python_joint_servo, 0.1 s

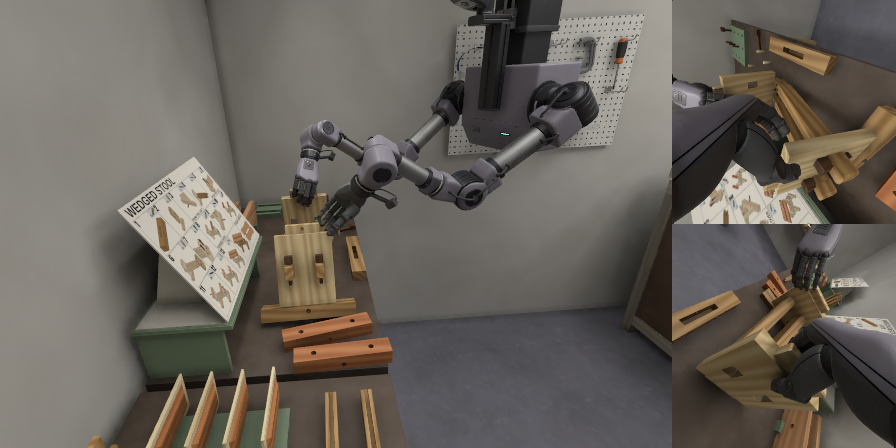R joints 46 2 79 32 -97 -69, 667 -204 1008, 29 -10 -95, 27 96 -2, 18, tips 15 29 125, 22 62 126, 5 62 126, -12 61 122, -30 57 109. L joints 46 -14 78 18 -94 -120, 695 84 1019, 75 0 -66, 33 87 37, 46, tips 15 -16 124, 23 -78 125, 5 -77 125, -14 -78 121, -35 -78 109. Torso joints 624. Base. Camera 1003 884 1416, -34 -85 -40, -92 40 -5
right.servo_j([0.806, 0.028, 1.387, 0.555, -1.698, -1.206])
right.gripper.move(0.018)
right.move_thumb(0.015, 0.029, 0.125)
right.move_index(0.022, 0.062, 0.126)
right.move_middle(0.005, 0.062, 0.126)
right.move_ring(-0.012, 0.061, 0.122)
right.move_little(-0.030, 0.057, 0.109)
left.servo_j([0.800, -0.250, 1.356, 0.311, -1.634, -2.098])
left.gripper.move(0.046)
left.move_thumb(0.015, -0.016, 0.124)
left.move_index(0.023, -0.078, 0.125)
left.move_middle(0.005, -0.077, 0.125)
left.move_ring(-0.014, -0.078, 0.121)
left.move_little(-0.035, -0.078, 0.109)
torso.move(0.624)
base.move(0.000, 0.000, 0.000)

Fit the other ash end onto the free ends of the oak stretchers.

right.servo_j([0.809, 0.028, 1.386, 0.557, -1.699, -1.206])
right.gripper.move(0.003)
right.move_thumb(0.018, 0.062, 0.112)
right.move_index(0.020, 0.041, 0.118)
right.move_middle(0.005, 0.055, 0.123)
right.move_ring(-0.012, 0.055, 0.120)
right.move_little(-0.030, 0.056, 0.109)
left.servo_j([0.806, -0.247, 1.337, 0.314, -1.621, -2.101])
left.move_index(0.023, -0.077, 0.125)
left.move_middle(0.005, -0.078, 0.125)
left.move_ring(-0.014, -0.077, 0.121)
